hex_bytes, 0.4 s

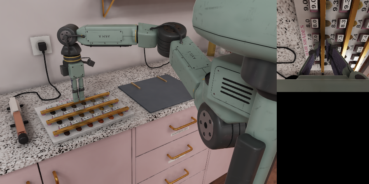R -245 423 801, 0 100 -1, 58 -1 -81, 18. Base. Camera 476, 0 45 89, 100 -1 0

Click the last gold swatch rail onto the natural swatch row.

7F58195FA800800800837800800800
